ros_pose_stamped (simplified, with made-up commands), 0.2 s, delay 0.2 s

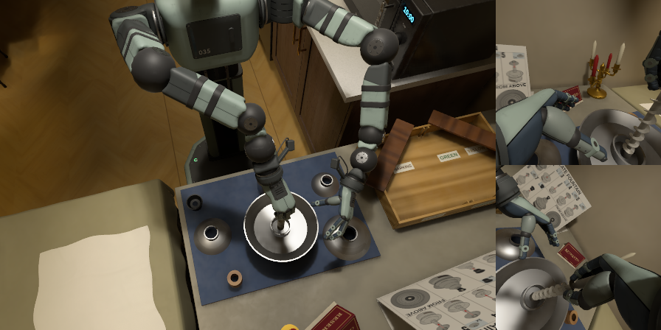R 594 69 262, 0 0 -100, 97 26 0, 15, tips 12 22 104, 17 50 105, 3 48 106, -11 43 102. L 626 171 188, 5 -81 -58, -100 -6 -1, 81, tips 13 10 103, 18 -89 104, 3 -89 105, -11 -90 102. Base. Camera 900 -66 1113, -47 8 -88, 23 97 -4
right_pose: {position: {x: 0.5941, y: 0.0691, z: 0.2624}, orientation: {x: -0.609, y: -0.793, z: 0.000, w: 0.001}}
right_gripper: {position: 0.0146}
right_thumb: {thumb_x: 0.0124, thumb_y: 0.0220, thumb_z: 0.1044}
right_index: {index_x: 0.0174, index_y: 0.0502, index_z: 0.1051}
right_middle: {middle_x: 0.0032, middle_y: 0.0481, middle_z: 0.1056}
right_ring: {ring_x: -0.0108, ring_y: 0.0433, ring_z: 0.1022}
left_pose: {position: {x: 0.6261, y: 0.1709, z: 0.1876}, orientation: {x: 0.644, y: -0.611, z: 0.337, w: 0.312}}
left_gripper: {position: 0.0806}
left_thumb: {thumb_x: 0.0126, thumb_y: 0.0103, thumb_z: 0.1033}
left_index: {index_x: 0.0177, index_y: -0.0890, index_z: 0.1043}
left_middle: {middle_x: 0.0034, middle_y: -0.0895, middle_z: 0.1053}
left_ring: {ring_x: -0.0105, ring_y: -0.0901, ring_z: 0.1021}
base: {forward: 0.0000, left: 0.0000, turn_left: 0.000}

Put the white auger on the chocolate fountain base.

right_pose: {position: {x: 0.5942, y: 0.0684, z: 0.2611}, orientation: {x: -0.609, y: -0.793, z: 0.001, w: 0.002}}
right_gripper: {position: 0.0004}
right_thumb: {thumb_x: 0.0132, thumb_y: 0.0298, thumb_z: 0.1027}
right_index: {index_x: 0.0177, index_y: 0.0455, index_z: 0.1042}
right_middle: {middle_x: 0.0034, middle_y: 0.0459, middle_z: 0.1048}
right_ring: {ring_x: -0.0108, ring_y: 0.0430, ring_z: 0.1020}
left_pose: {position: {x: 0.6276, y: 0.2687, z: 0.1296}, orientation: {x: 0.731, y: -0.507, z: 0.376, w: 0.260}}
base: {forward: 0.0001, left: 0.0000, turn_left: 0.000}
